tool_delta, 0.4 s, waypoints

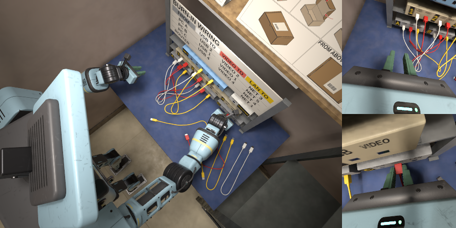R 313 1111 309, 46 81 37, 64 -1 -77, 19. L -152 979 522, 54 70 47, 65 0 -76, 24. Base. Camera 1166, 0 96 28, 100 0 0

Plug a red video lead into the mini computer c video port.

R498501500500504500511 L501500503500500500500 B501500501
